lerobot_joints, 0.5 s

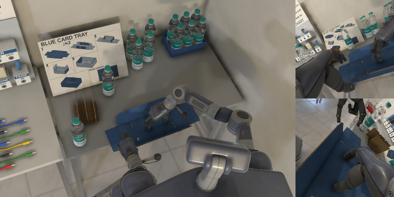R joints 14 68 -84 52 104 -66 -73, 529 14 17, 1 1 -100, -19 98 1, 81, tips 17 -2 125, 24 95 125, 6 94 125, -10 40 66, -21 39 60. L joints 85 47 -140 126 -40 -72 102, 418 173 68, 54 -9 -84, -81 -32 -49, 73, tips 15 -3 125, 24 -90 126, 6 -91 126, -10 -40 66, -21 -40 60. Torso joints 536. Base. Camera -326 345 1635, 52 -16 -84, -20 -98 7
{"right_j1.pos": 14.4, "right_j2.pos": 67.6, "right_j3.pos": -83.7, "right_j4.pos": 52.4, "right_j5.pos": 104.4, "right_j6.pos": -66.3, "right_j7.pos": -73.4, "right_grip.pos": 84, "right_thumb_x.pos": 16.9, "right_thumb_y.pos": -1.6, "right_thumb_z.pos": 124.7, "right_index_x.pos": 24.0, "right_index_y.pos": 94.8, "right_index_z.pos": 125.1, "right_middle_x.pos": 6.4, "right_middle_y.pos": 93.9, "right_middle_z.pos": 124.7, "right_ring_x.pos": -9.5, "right_ring_y.pos": 39.9, "right_ring_z.pos": 65.9, "right_little_x.pos": -21.4, "right_little_y.pos": 38.7, "right_little_z.pos": 59.9, "left_j1.pos": 84.6, "left_j2.pos": 47.3, "left_j3.pos": -140.4, "left_j4.pos": 125.7, "left_j5.pos": -40.0, "left_j6.pos": -71.8, "left_j7.pos": 101.7, "left_grip.pos": 76, "left_thumb_x.pos": 15.1, "left_thumb_y.pos": -2.9, "left_thumb_z.pos": 124.7, "left_index_x.pos": 24.1, "left_index_y.pos": -90.1, "left_index_z.pos": 125.7, "left_middle_x.pos": 6.3, "left_middle_y.pos": -90.8, "left_middle_z.pos": 125.6, "left_ring_x.pos": -9.7, "left_ring_y.pos": -39.9, "left_ring_z.pos": 66.0, "left_little_x.pos": -20.9, "left_little_y.pos": -39.5, "left_little_z.pos": 59.6, "t1.pos": 536.3, "forward.pos": 0.0, "left.pos": 0.0, "turn_left.pos": 0.0}

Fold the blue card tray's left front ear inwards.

{"right_j1.pos": 13.9, "right_j2.pos": 66.8, "right_j3.pos": -84.0, "right_j4.pos": 51.0, "right_j5.pos": 104.3, "right_j6.pos": -66.5, "right_j7.pos": -74.8, "right_grip.pos": 82, "right_thumb_x.pos": 12.4, "right_thumb_y.pos": -0.2, "right_thumb_z.pos": 125.0, "right_index_x.pos": 24.0, "right_index_y.pos": 95.0, "right_index_z.pos": 125.1, "right_middle_x.pos": 7.6, "right_middle_y.pos": 92.0, "right_middle_z.pos": 126.2, "right_ring_x.pos": -9.6, "right_ring_y.pos": 39.8, "right_ring_z.pos": 65.9, "right_little_x.pos": -21.2, "right_little_y.pos": 38.6, "right_little_z.pos": 59.9, "left_j1.pos": 75.4, "left_j2.pos": 41.6, "left_j3.pos": -120.9, "left_j4.pos": 117.9, "left_j5.pos": -27.9, "left_j6.pos": -66.4, "left_j7.pos": 90.8, "left_grip.pos": 76, "left_thumb_x.pos": 15.0, "left_thumb_y.pos": -3.0, "left_thumb_z.pos": 124.7, "left_index_x.pos": 24.1, "left_index_y.pos": -90.3, "left_index_z.pos": 125.7, "left_middle_x.pos": 6.6, "left_middle_y.pos": -90.0, "left_middle_z.pos": 125.8, "left_ring_x.pos": -9.7, "left_ring_y.pos": -39.8, "left_ring_z.pos": 65.9, "left_little_x.pos": -21.1, "left_little_y.pos": -39.5, "left_little_z.pos": 59.3, "t1.pos": 536.5, "forward.pos": -0.1, "left.pos": -0.1, "turn_left.pos": 0.0}
